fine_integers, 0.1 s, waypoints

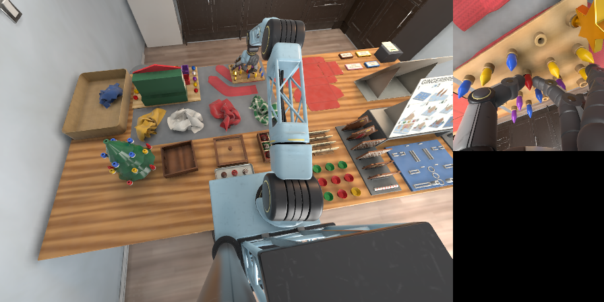R 1014 -120 828, 29 -3 -96, 51 85 13, 9, tips 0 -17 175, 30 103 172, 0 15 178, -30 104 172. Base. Camera 1 194 1655, 43 -7 -90, -15 -99 0
101405,-12045,82848,7873,27403,744,928,0,-1723,17536,3034,10335,17232,0,1535,17772,-3034,10368,17224,0,0,0

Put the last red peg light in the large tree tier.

101418,-12044,83026,7913,27438,768,0,0,-871,17163,3034,9458,17657,0,52,17184,-3034,9758,17542,12,1,8
